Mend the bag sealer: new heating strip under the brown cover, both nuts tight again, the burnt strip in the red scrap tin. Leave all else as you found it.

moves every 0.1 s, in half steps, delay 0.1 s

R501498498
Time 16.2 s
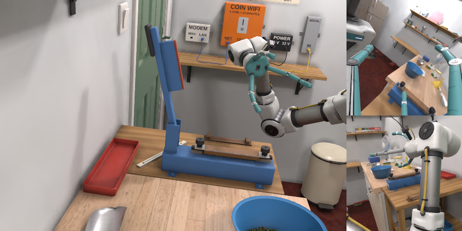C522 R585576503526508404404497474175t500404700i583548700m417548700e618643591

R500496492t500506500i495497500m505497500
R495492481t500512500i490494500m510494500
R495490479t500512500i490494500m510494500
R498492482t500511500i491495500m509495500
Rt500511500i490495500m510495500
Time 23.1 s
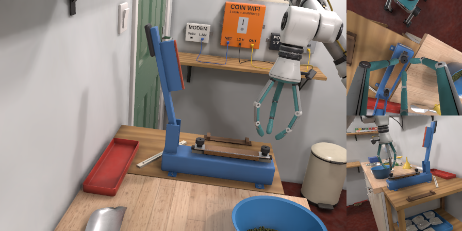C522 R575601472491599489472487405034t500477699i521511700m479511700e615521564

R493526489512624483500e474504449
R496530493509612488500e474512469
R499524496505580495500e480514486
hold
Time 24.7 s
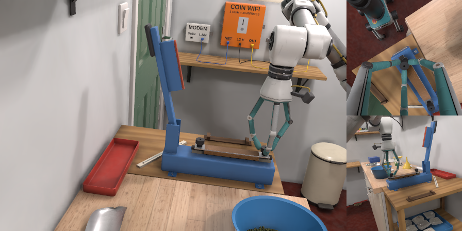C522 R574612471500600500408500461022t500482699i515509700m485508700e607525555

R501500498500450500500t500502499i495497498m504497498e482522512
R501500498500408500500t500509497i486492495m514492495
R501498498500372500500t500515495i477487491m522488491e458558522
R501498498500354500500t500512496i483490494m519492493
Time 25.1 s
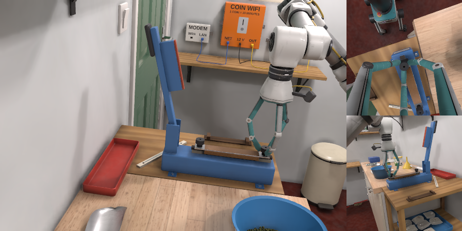C522 R574613471500600500424500435019t500484699i513508699m486507699e605528556

R501498498500346500500e453572519
R500498498500344500500m519492493
R501498498500342500500t500512496i483490493m520491492e460568511
R501498498500342500500
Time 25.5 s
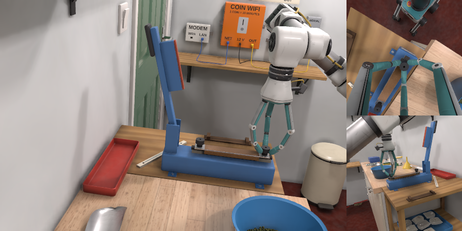C522 R574612471500600500499500400018t500484699i513508699m486507699e597539559

R501498498500342500500t500513495i481489492m521490491
R501498496500342500500e466568502
R501498496500342500500
R501498496500342500500e473560498
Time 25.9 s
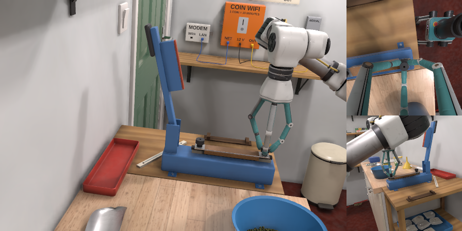C522 R574612471500600500583500444018t500484698i514508699m486507699e590552560

R501498498500342500500t500514495i480489491m522489491e484538502
R501498498500342500500t500516495i477488490m524488490e490526500
R501498498500342502500t500517494i476487489m526487489e499506502
R501498496500342502500i477487490e496512499
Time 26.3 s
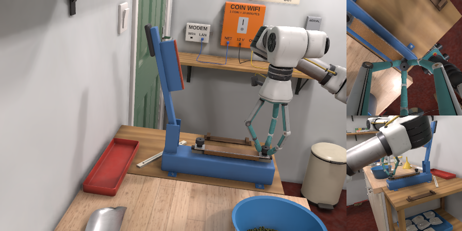C522 R574613471501600500599499517018t500485698i513508699m486507699e588557559

R501498498500342500500e501500504
R501498498500350500500e497512503
R501498498500390500500
Rt500513496i480490492m522490491
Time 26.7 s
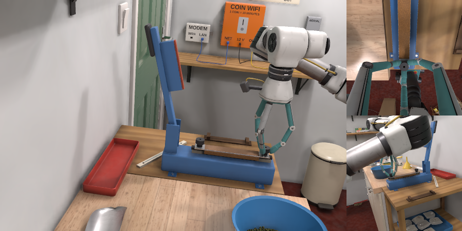C522 R574612471500600500552500585018t500485698i513507699m486507699e588557559

R501498498500474500500t500510497i483492494m518492493
Rm519492493
Rt500511497
hold
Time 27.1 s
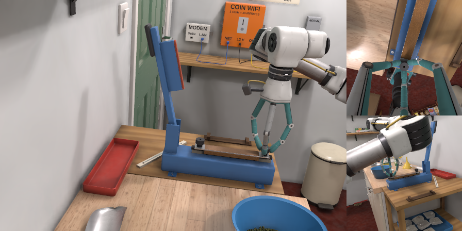C522 R574612471500600500536500593018t500484698i513508699m486507699e587559559

hold
R501498498500504500500t500505498i491496497m510496497
R503498497500514500500t500500499i499500500m500500501
R503498497500552500500t500499500i501500500m499500500e509480504
R503498497500594500500t500499500i501501500m499501500
R501498498500628500500t500498500i501501499m498501499e525448509
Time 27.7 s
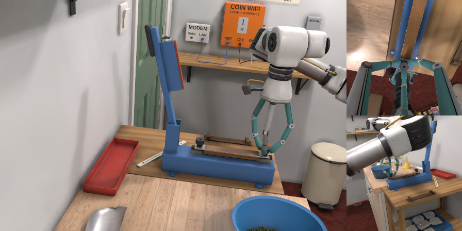C522 R574612471500600500544500590021t500483698i515508700m485508700e588558559

R501498498500644500500
R500498498500650500500e530440503
R501498498500650500500i502501500m499501500
R501498498500650500500e534438498
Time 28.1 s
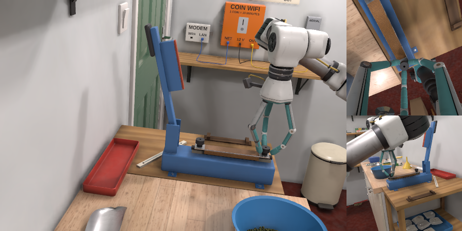C522 R574612471500600500593500537025t500481698i516509699m483509699e592549560

R501498498500652500500t500500501
R501498498502652500500t500499501m499500500e541432491
R501498498502652500500
R501498498500652500500e545432483
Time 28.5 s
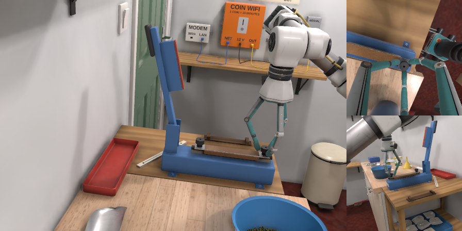C522 R574612471500600500589500455027t500481699i518510699m483510699e597538559

R501498496500652502500t500499500
R501498498500652502500e548436477
R501498498500650500500
R500498498500650500500e534458480
